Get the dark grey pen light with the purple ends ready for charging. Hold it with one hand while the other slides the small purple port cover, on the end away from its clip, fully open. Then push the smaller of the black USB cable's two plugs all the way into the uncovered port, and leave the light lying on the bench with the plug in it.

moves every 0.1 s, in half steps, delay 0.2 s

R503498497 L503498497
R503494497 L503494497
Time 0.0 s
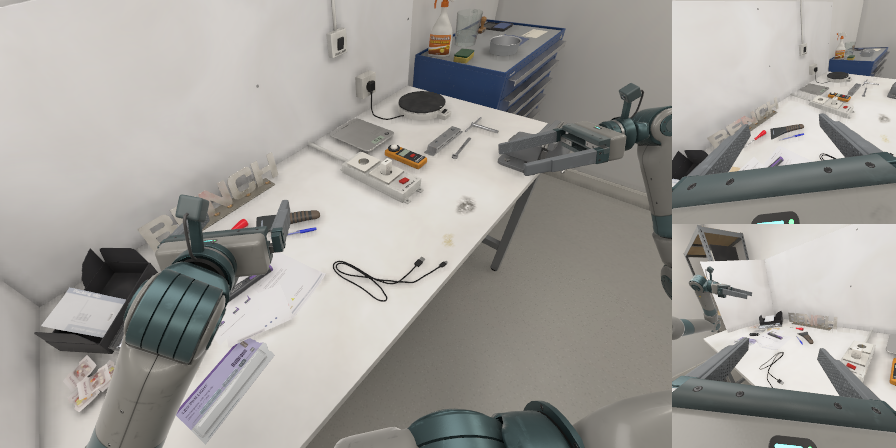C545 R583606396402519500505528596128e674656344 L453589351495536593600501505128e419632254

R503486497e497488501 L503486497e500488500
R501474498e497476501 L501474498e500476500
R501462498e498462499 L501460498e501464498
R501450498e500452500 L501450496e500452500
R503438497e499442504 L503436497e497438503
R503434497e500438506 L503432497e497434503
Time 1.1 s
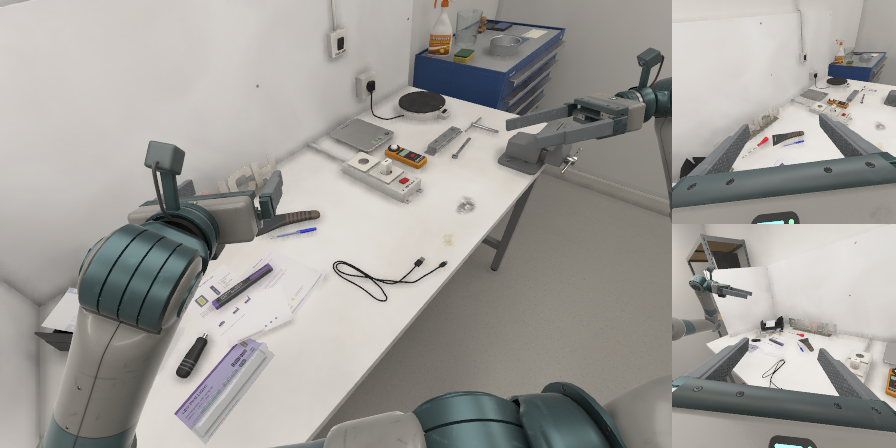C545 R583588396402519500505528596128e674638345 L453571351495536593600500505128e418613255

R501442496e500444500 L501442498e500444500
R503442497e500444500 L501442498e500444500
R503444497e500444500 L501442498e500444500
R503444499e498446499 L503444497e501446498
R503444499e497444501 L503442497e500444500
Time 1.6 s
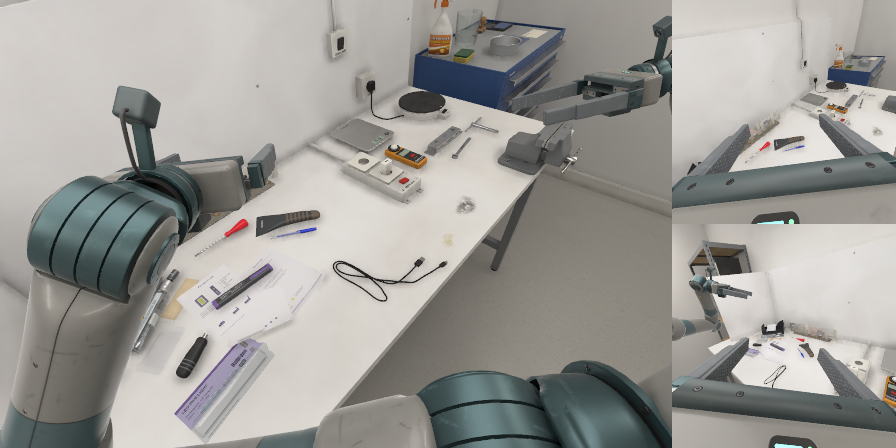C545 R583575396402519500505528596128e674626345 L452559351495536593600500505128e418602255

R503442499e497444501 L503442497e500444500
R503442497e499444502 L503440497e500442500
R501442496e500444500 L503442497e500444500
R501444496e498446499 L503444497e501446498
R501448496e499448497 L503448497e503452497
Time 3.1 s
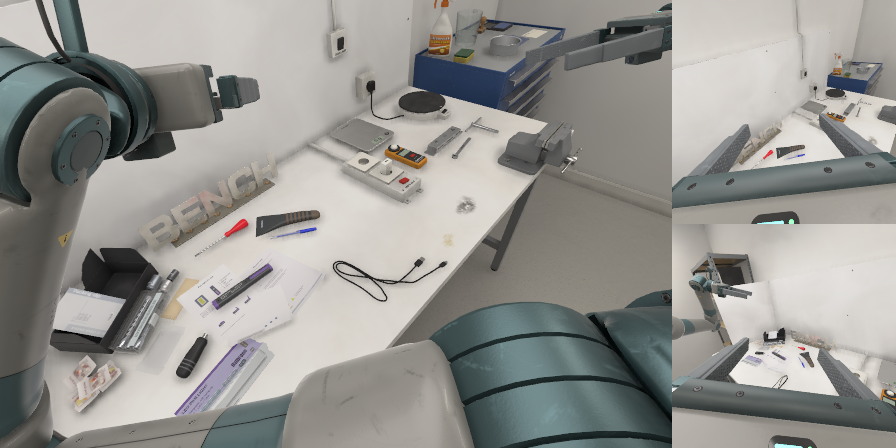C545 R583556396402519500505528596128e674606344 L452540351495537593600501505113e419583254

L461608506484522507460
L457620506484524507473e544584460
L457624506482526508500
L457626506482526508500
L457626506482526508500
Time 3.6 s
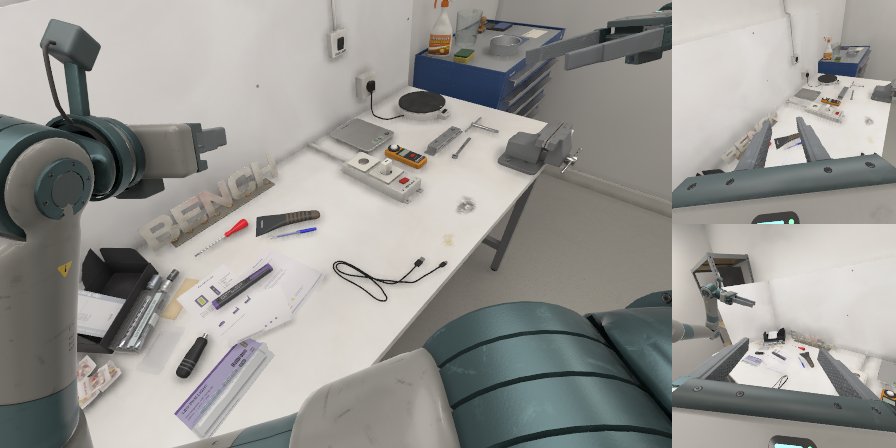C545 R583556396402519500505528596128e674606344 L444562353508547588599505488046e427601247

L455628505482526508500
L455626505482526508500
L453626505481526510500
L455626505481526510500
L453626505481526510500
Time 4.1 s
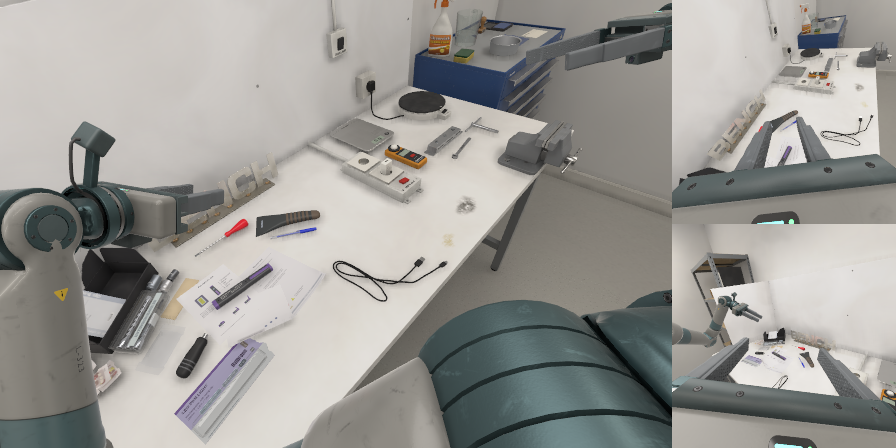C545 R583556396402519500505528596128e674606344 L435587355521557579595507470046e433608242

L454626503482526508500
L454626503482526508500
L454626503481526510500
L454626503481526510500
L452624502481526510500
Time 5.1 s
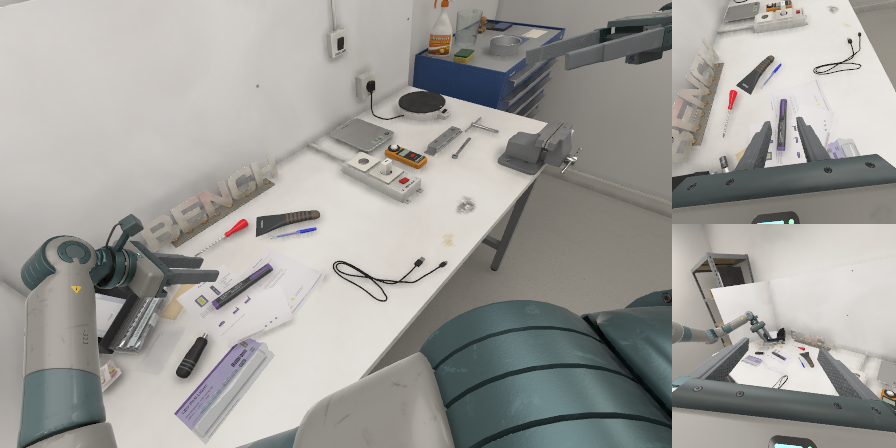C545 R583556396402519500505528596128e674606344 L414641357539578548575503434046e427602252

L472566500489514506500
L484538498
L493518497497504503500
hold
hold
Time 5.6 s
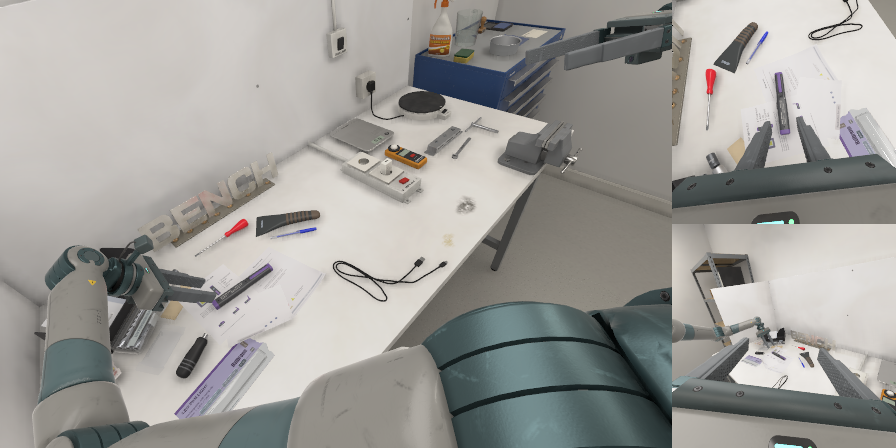C545 R583556396402519500505528596128e674606344 L408657358541583537567500426046e427600261

hold
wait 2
L503496499
L503494497
hold
L503494497
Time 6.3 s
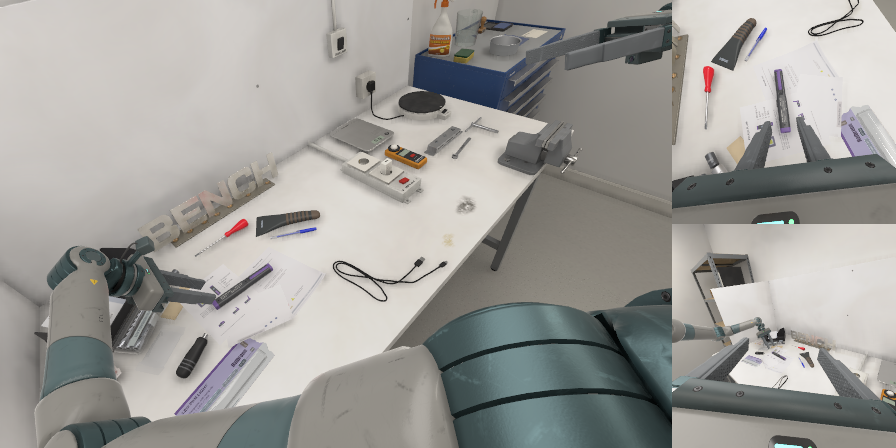C545 R583556396402519500505528596128e674606344 L407658358541584536567500425046e427600262

hold
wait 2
L516514509
L530534521
L538554528
L536562528
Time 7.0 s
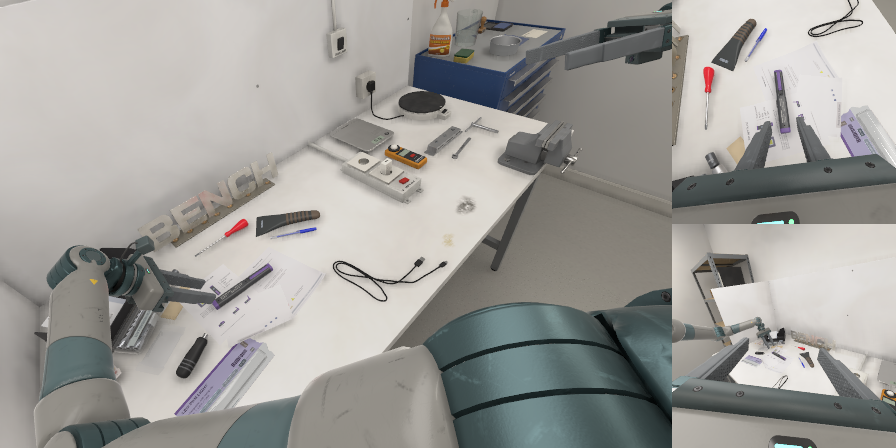C545 R583556396402519500505528596128e674606344 L408659359541584536567500426046e427602262

L528558522
L522550515
L514532508501500503500
hold
hold
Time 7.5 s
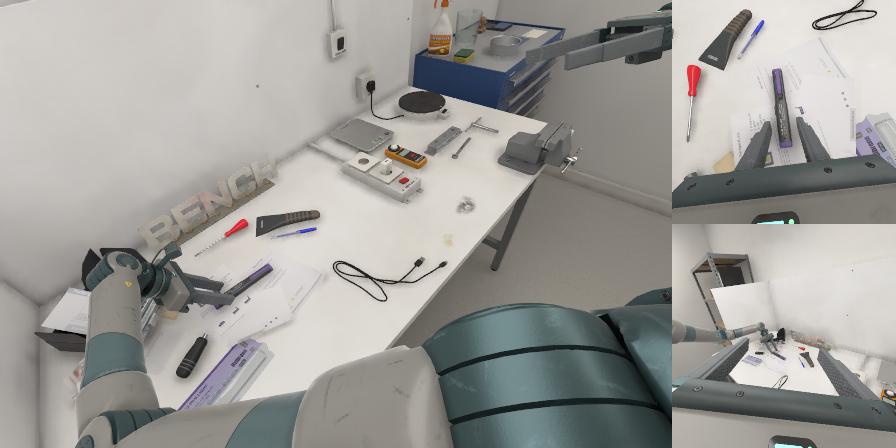C545 R583556396402519500505528596128e674606344 L415672364541584536567500425046e431607267

hold
hold
R503498499500500500460 L501498498500500500460
R503498499500500500460 L501498498500500500460
R501498496500500500460 L503496499500500500460
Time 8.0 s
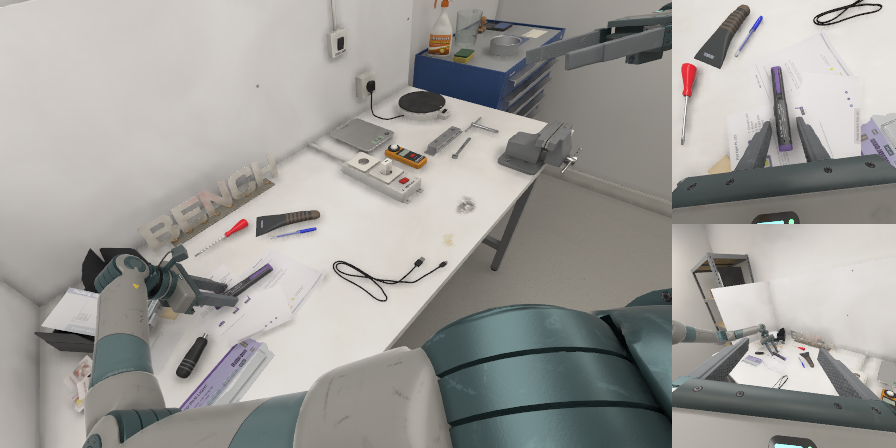C545 R583556396402519500505528596113e674606344 L415673364540584536567500425027e431608267

R501498496500500500460 L503496497
R501498496500500500460
R503498497500500500487
L501492498
L501470498e499496504
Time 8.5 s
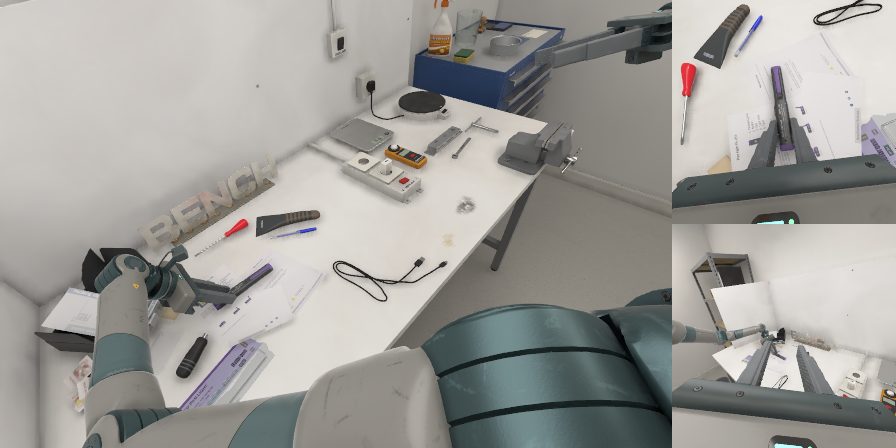C545 R583556396402519500505528596046e674606344 L415673364540584536567500425024e431608266

L504444500
L525424503500502500500
L553422508
L585442519501504498500
L611468525501506498500e512520503
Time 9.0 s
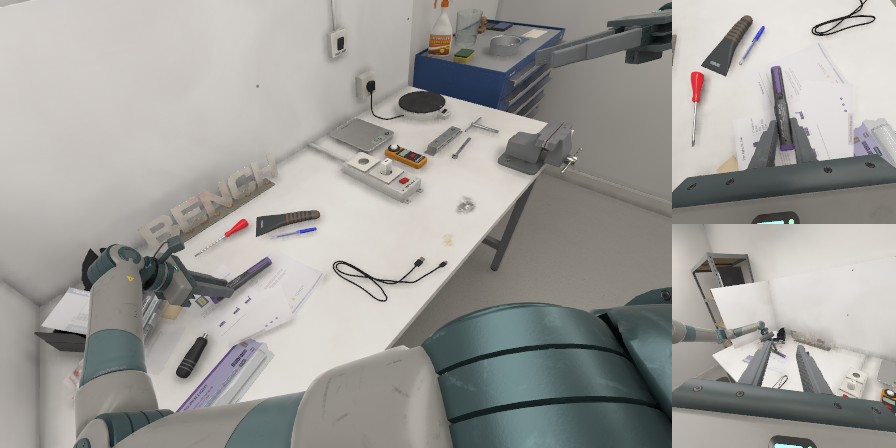C545 R583556396402519500505528596046e674606344 L418663365540584536566500425024e429605265

L628488530501506498500e522534511
L634494532501506498500
L634496532501506498500
R501502496 L634498532501508498500
R496522499504496495500 L632498532503508499500e531538536
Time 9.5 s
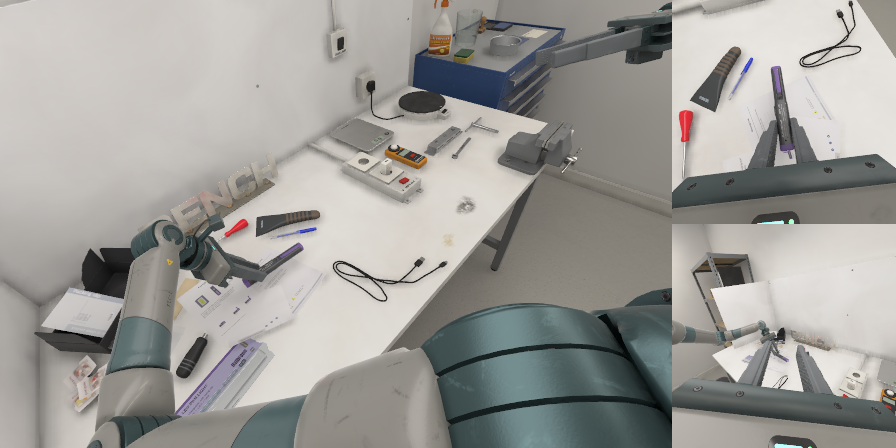C545 R583556396402519500505528596046e674606344 L443659372542584534563500423024e433610266

R488552502508490490500 L634498532e536540540
R479584504511484483500 L634498532501506498500e540542544
R474608507515480478500 L634498532501506498500e542538551
R471622508517476474500 L632498532501508498500e545538555
R471628508518476473500 L632498532e548538558
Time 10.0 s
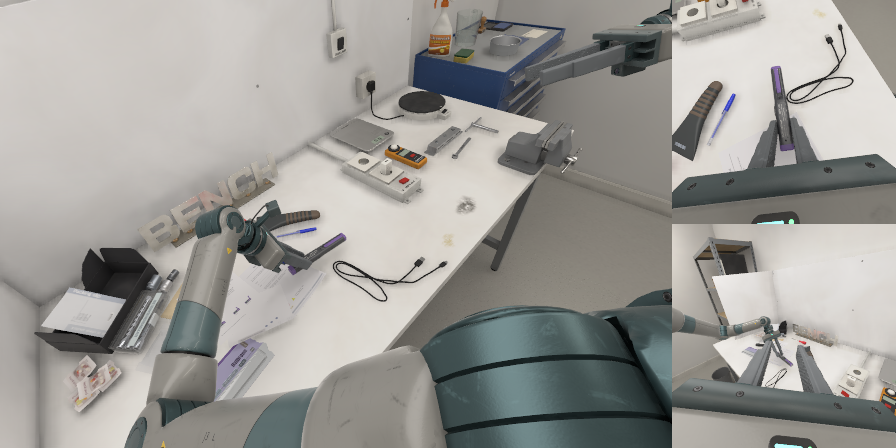C545 R579570397405529492499521598046e672607344 L473660380544584532559500419024e439617273

R471628508516476472500 L634496532501506498500e553538562
R471626508516476472500 L634496532501506498500e558538564
R472626510518476473500 L634496532503508499500e564536567
R472628510518476473500 L632498530502508501500e567534568
R472628510518478473500 L632498532e571532570
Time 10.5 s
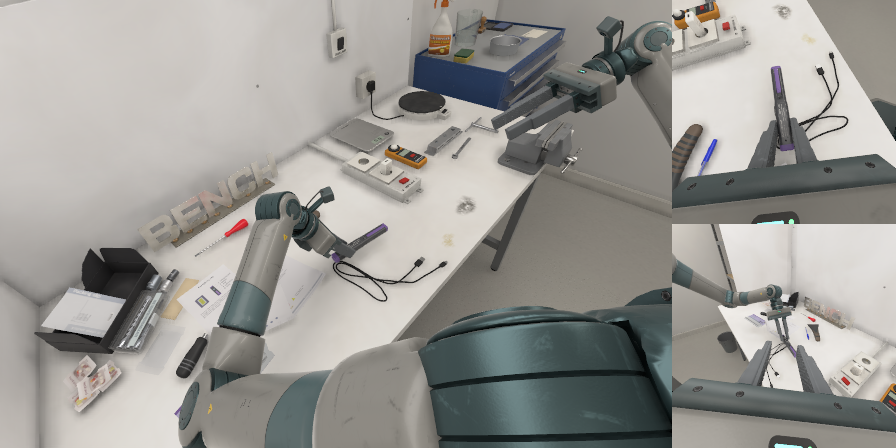C545 R573595399413546481485512598046e665607346 L498660387545584530556500417024e450625286

R474628511518478473500 L632496532500506500500e576528569
R474626511518476473500 L634498532501506498500e579526571
R474626511518476473500 L634498532501506498500e582522570
R474626511518476473500 L634498531501506498500e584520569
R474624511518478473500 L632498532500506500500e588516566
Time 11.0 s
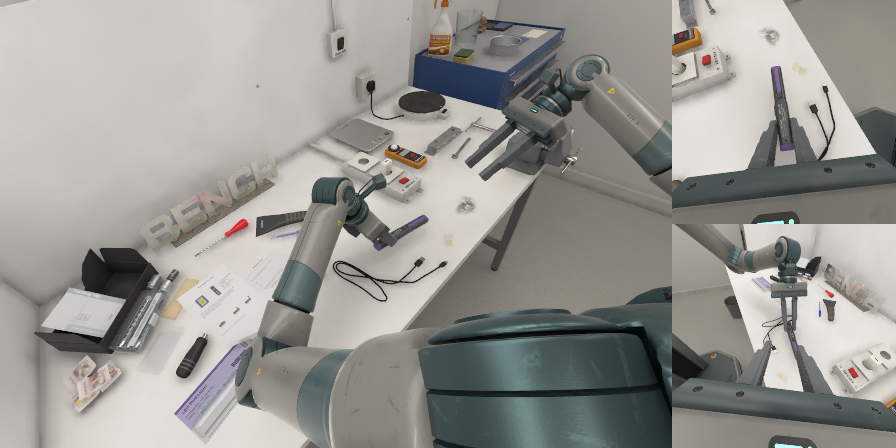C545 R567622402428564474470504595046e656605349 L525660394546584528552500414024e465631300

R476618512517478474500 L630504531500506500500e589512562
R478612513516480476500 L622514530502506501500e588512555
R483594510515482480500 L597538526e575514534
R486570507511488483500 L568558519e557516514
R492538503 L539562511e537514500
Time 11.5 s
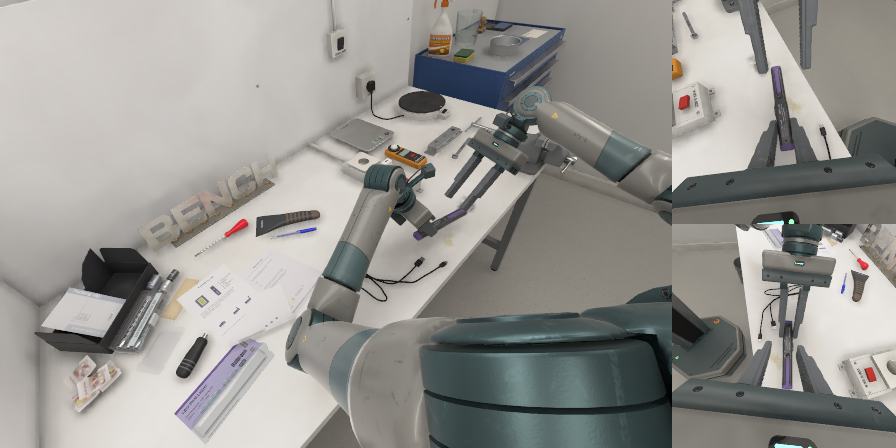C545 R561647405445578472455501589046e644603352 L551663401547584526548500412024e483634312

R496516499504498495500 L520550504501500498500e522512494
L506528500
R501500496
hold
hold
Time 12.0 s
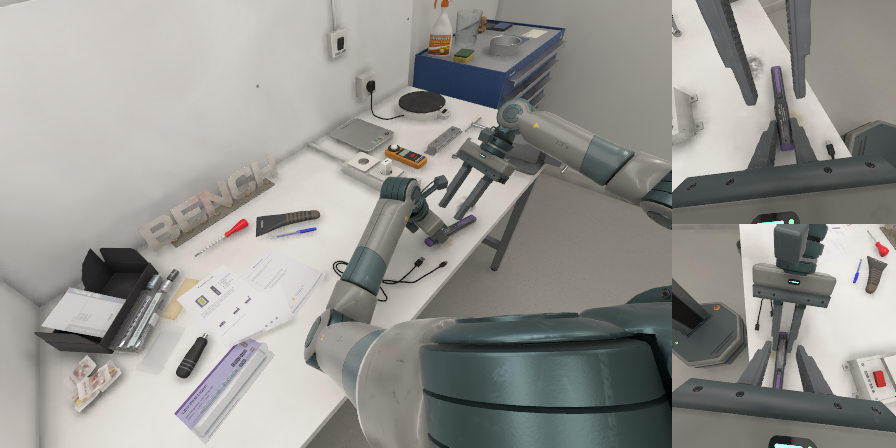C545 R560653406449582473452500588046e641603352 L556673403548584526548500412024e488637311

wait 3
R501496496 L501500498
R502494494
L499500497
R501496496
hold
L501500498
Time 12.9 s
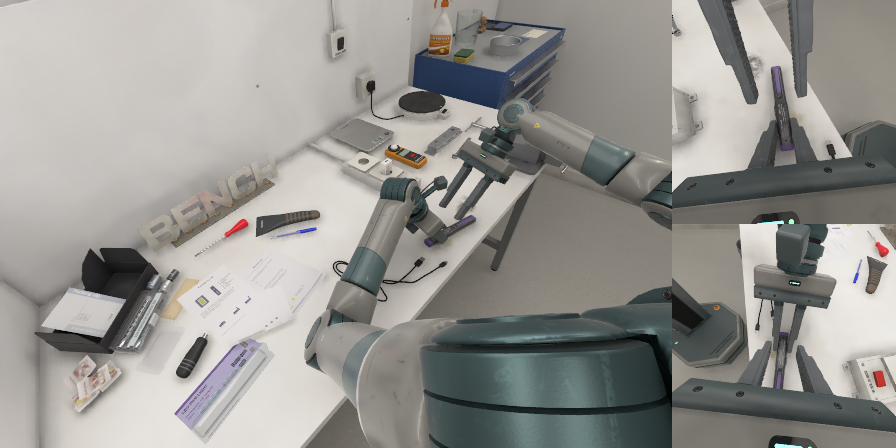C545 R560652405449582473452500588046e641603352 L556673403548584526548500412024e488637311

hold
L501500498500500500520
hold
hold
hold
L501494498
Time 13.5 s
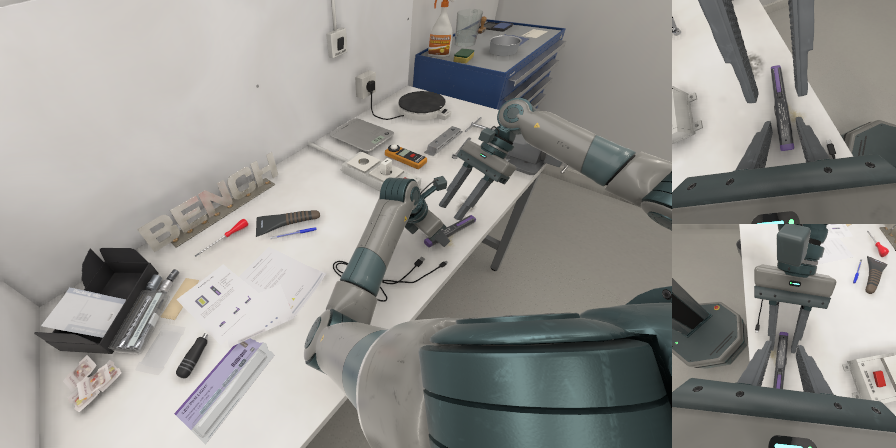C545 R560652406449582473452500588046e641603352 L556673403548584526548500412044e488637311

L494474493
R501500496 L484452487502504501500
R494516493500498500500 L467448476501514498500
R486536488 L452458463502526494500
R475558481501496498500 L441478454501536492500e440480484
R470568479 L436492450502540490500e441482480
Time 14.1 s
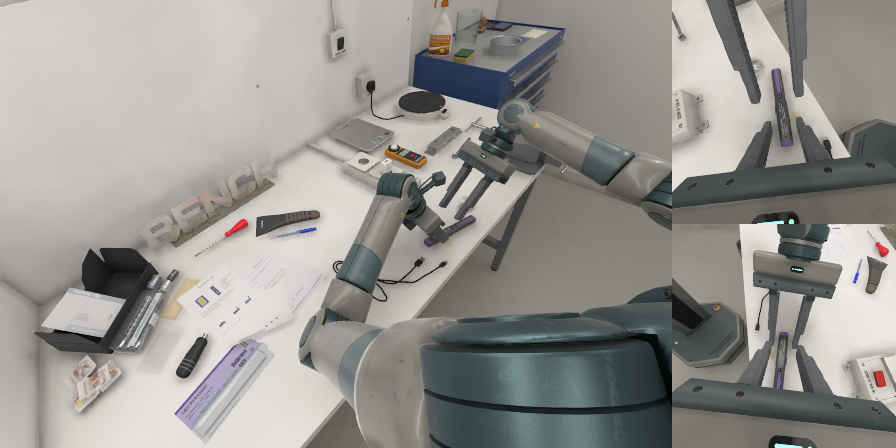C545 R560654405449582472452500588046e640603352 L552667401549584524544500410044e481634311

R471570480 L438498451502542490500
R477566482500498500500 L443502453503540493500
R484554487 L455500462502534494500
R490542492 L466500471502526494500
R494526493 L480500481
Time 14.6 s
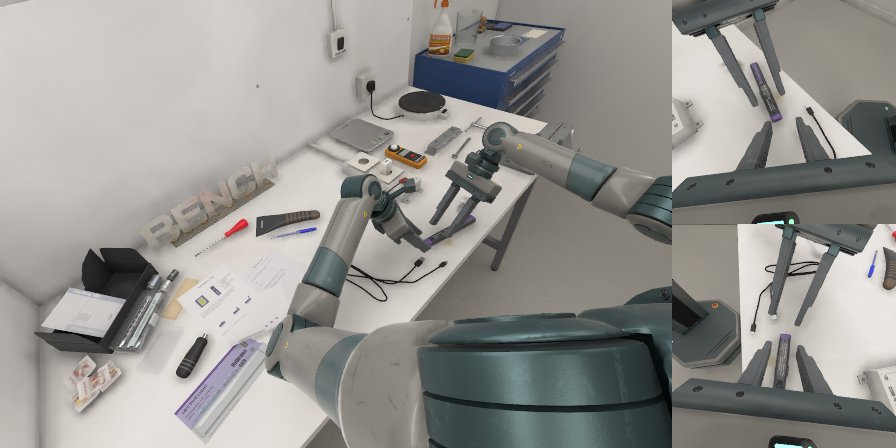C545 R554668402450582471450500587046e634607349 L540665391559580511517500402044e470630306

L491498490
hold
hold
hold
hold
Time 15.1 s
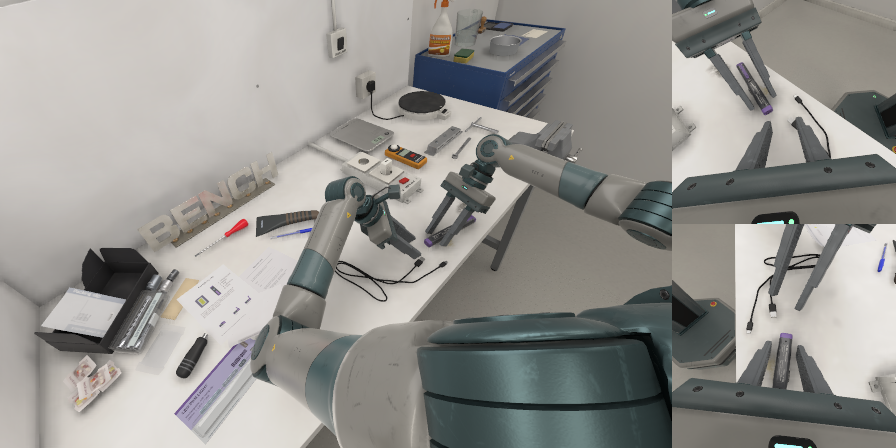C545 R553673401450582471450500587046e632608349 L536666389562578506509500400044e467629305

hold
R503498497
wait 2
R503496497500500500460 L503498497500502500460
R503496497500500500460 L503498497500502500460
R503496497500500500460 L503498499500500500467
R503498497500500500490
R501490498502500501490 L510502502
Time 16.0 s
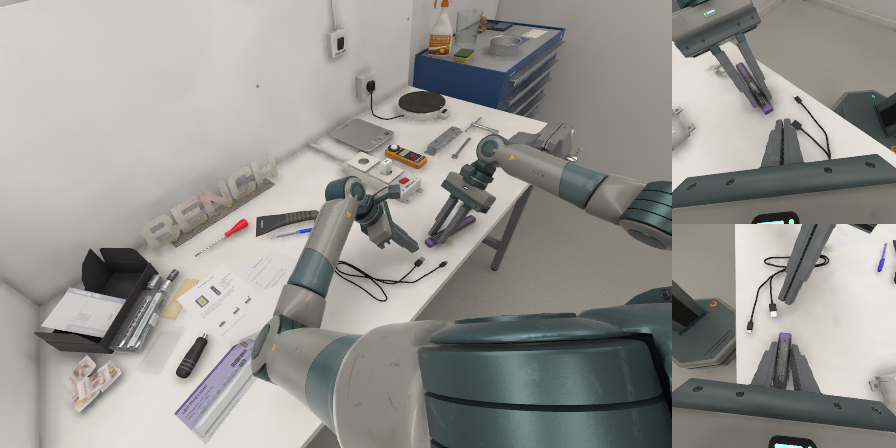C545 R553673401451582471450500587024e632608349 L536666389562578505508500400000e467629306

R501478498502500501490 L522508509499500502500
R501466498 L534514516
R503462497 L540516518
R503468497 L533514515
L520508508
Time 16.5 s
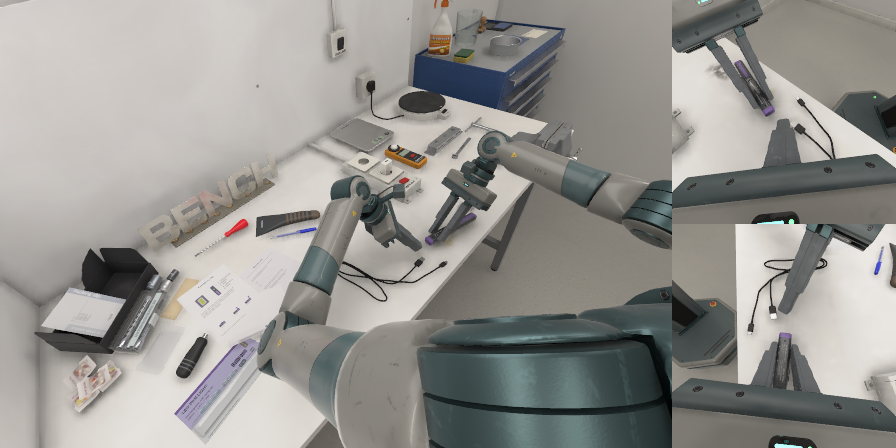C545 R553669401450582472450500587024e634607349 L540668391561579505508500400000e471630309

R501488496
hold
hold
hold
hold
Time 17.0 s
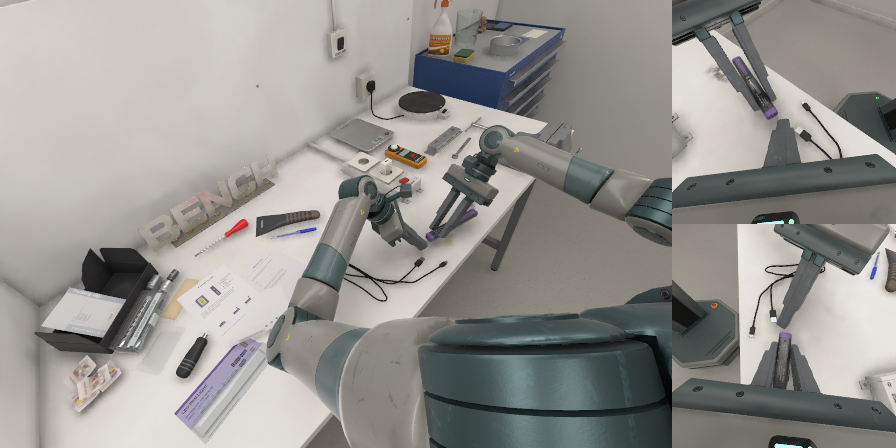C545 R553666401450582471450500587024e635607350 L543669392561579505508500400000e473630310

hold
L509496499
L516494502500498500500
L523494507
L522494509
L518496509
L514498508
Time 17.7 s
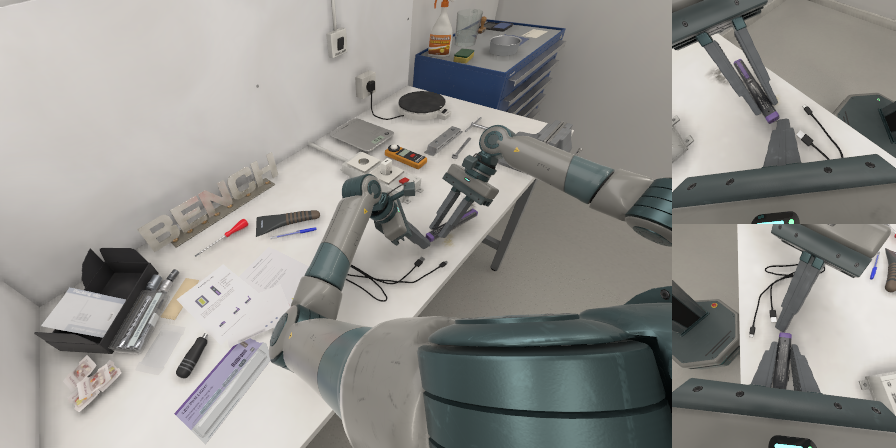C545 R553666401450582472450500587024e635607350 L545669394561579505509500400000e474630311

L510498508
L504496510
L501496513
L498496516
L496496520
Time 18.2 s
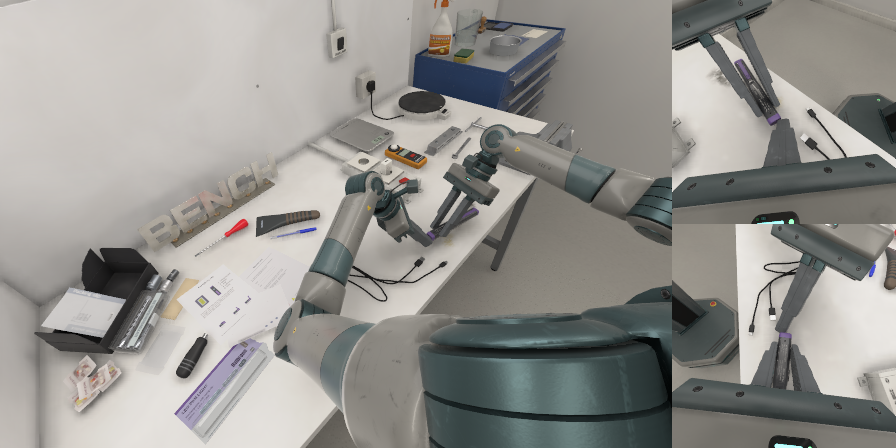C545 R554666402451583473451499587024e635607350 L546669395561579504509499400000e476630313

L495496522e514498514
L498496516
L499498513
L497496507
L495496502
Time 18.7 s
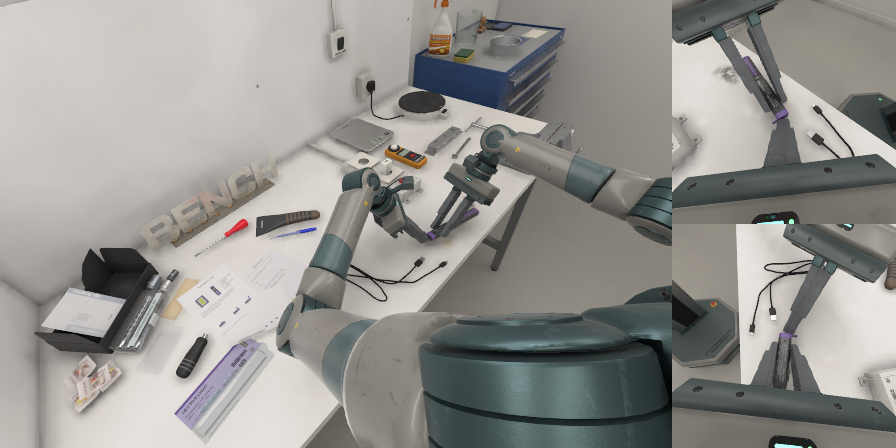C545 R554666402451583473451499587024e636607350 L544669398561579505509499400000e477629315

L487496495
R498498488 L482498486
L477498476
L476498469
L482498475
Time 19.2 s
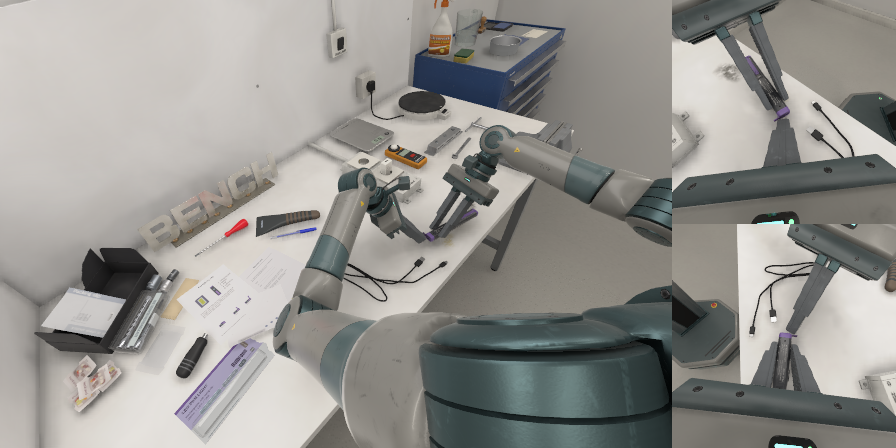C545 R553666401450582471450500587024e635607349 L541669397561579505509500400000e474629313

L491498485
L499498493
hold
hold
hold
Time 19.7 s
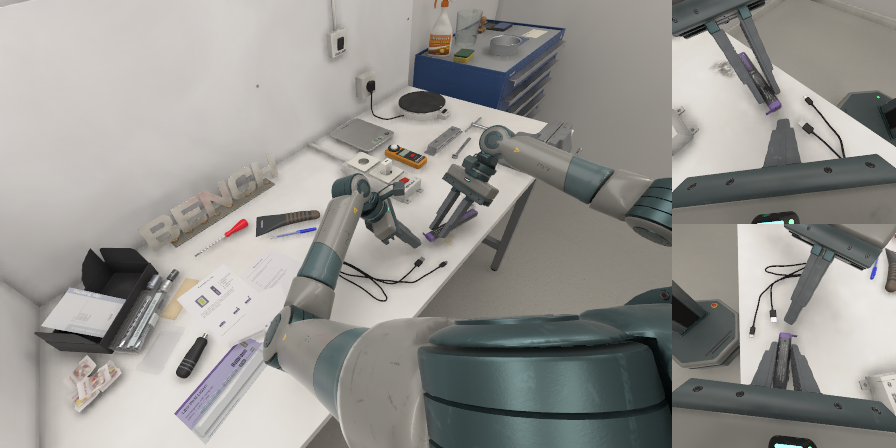C545 R553666401450582471450500587024e635607350 L539668394561579505509500400000e471629310

R501502496 L511496489502492494526
R501508496 L518494481504484489500
R501512496 L529492471507476483500
R501512496 L534490464508470480500
R501512498 L537490461507468477500
R503514499 L537490461508466475500e518550402
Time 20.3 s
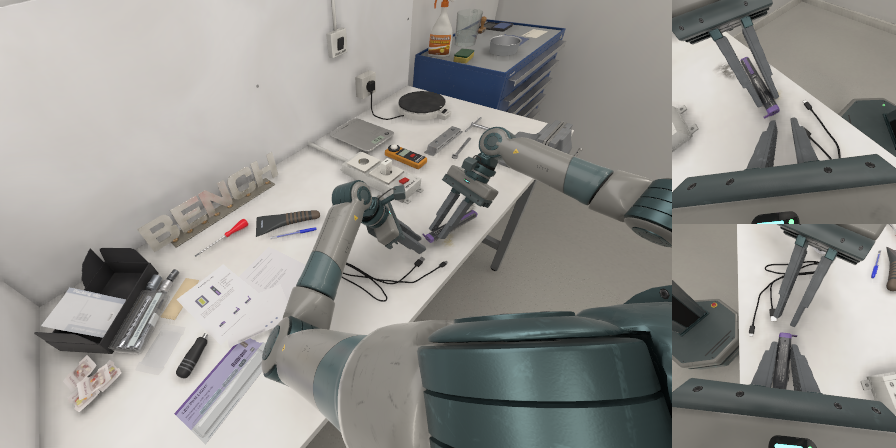C545 R553668401450582471450500587024e634607349 L542668391565575513518501402026e471634301

R503514499 L537488463508466475500e528550399
R503514499 L537488463510466476500
R501512496 L535490462510466476500
R501512496 L531494465509468478500
L525510476505478483500
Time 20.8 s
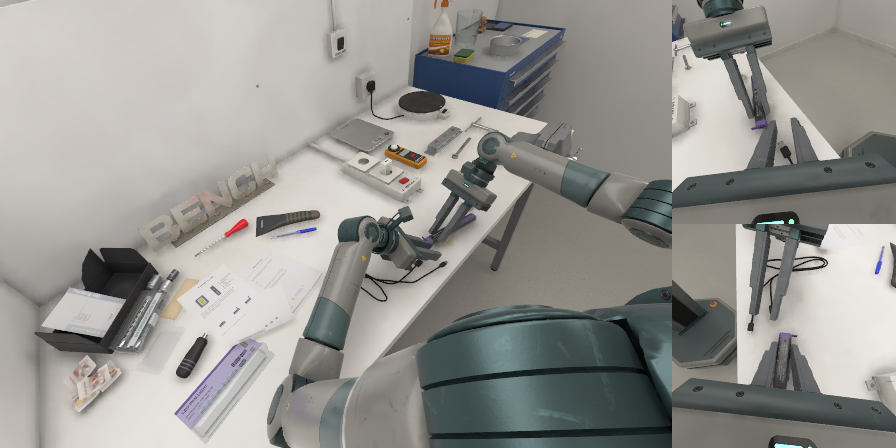C545 R553671401450582471450500587024e633608349 L549666384571561534542502409026e476644279

L520524489504486491500
L514528497
hold
L504508500500500500500
hold
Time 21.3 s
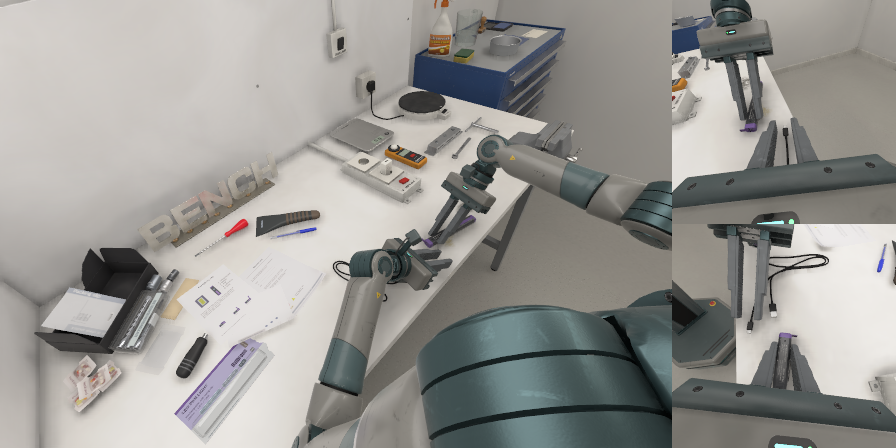C545 R553673401450582471450500587024e632608349 L554670380571553546554500416026e482649269

hold
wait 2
L502502501500498500500
L502506501
L504510501
L504510500
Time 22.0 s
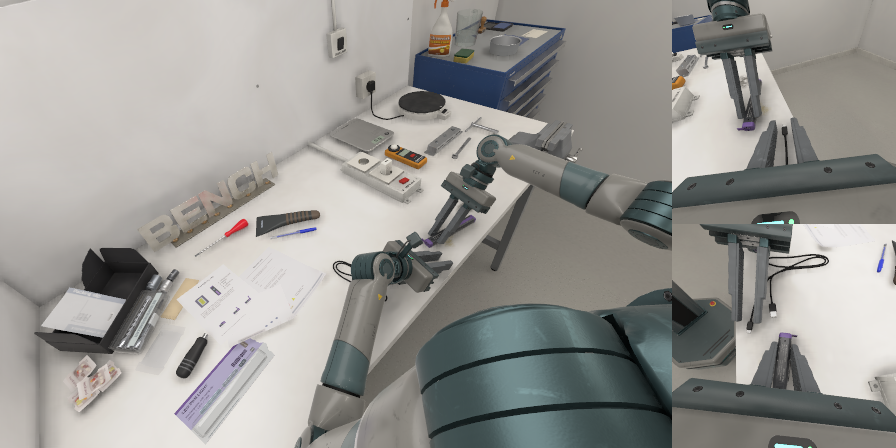C545 R553673401450582471450500587024e632608349 L554670380571553546554500416026e482649269

L504508500
L503508499
L503506499
L501506498
L503504499
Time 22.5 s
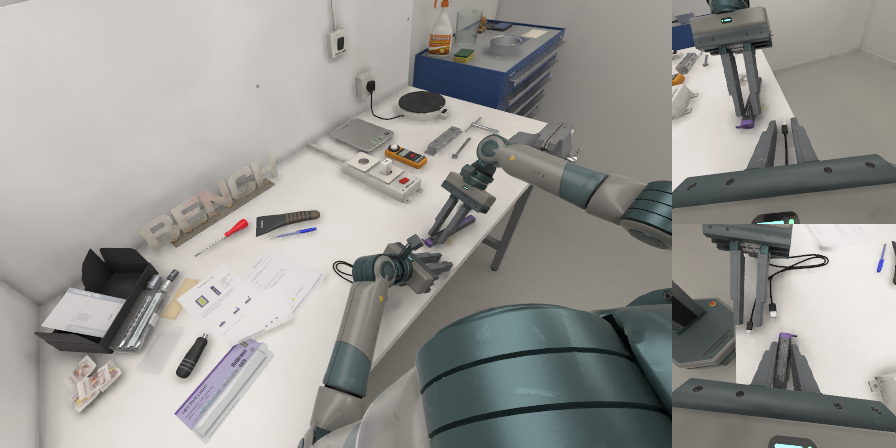C545 R553673401450582471450500587024e632608349 L554673381571553546555500416026e483649268

L501508498
R503498499 L503498499
hold
hold
hold
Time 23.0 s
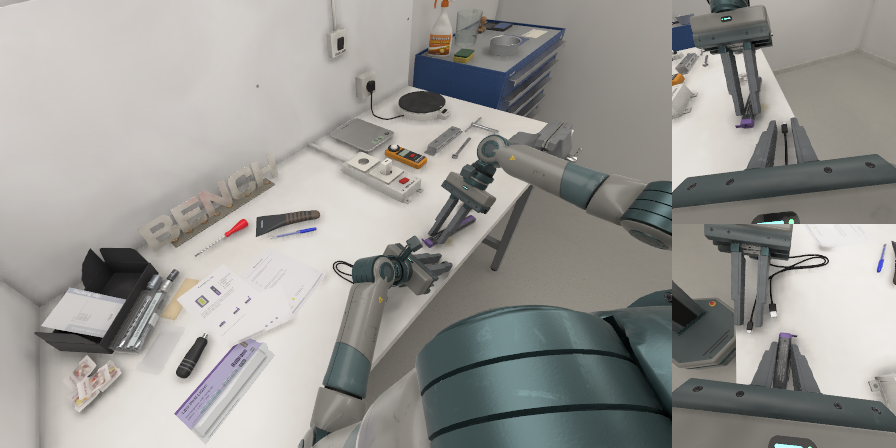C545 R553673401450582471450500587024e632608349 L554673381571553546555500416026e483649268

hold
hold
L501498498500500500474
hold
hold
hold
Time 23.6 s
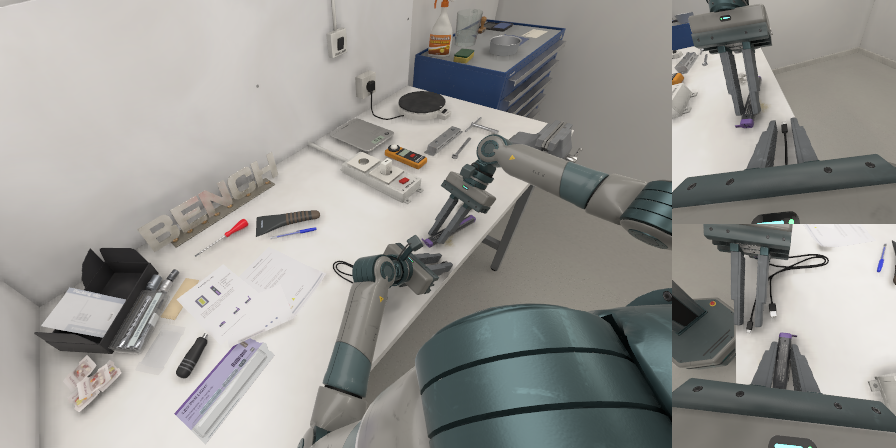C545 R553673401450582471450500587024e632608349 L554673381571553546555500416011e483649269

L501486498
L497466501
L483458515500502500500
L460468536500504500500
L442486552500508500500
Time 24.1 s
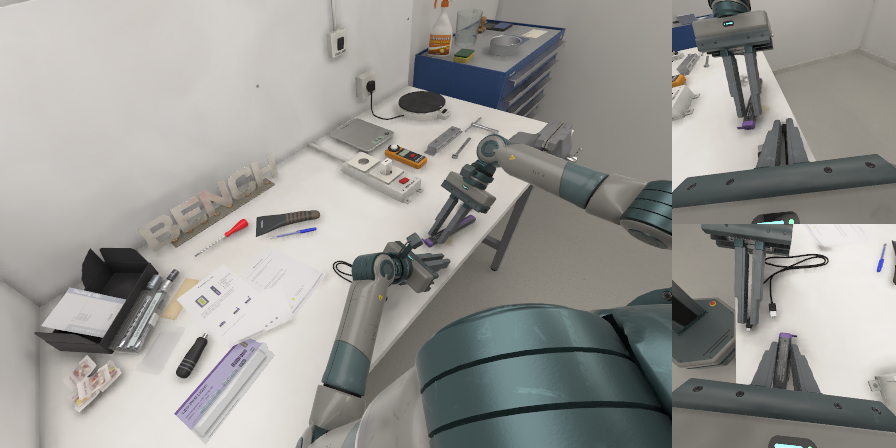C545 R553673401450582471450500587024e632608349 L553669381571553546555500416010e481648270

L437502561500508500500
L449514557
L471522546
L490520530
L500512515
